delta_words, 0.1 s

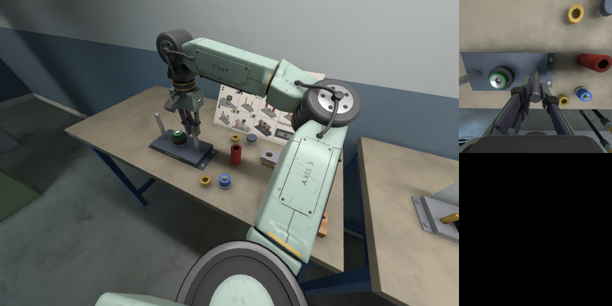R -127 334 441, 0 100 0, 89 0 -45, 18. Base. Head 10 46. Camera 469, 0 72 70, 100 0 0

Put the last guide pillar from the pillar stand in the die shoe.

R down 1 open 19 B500500500
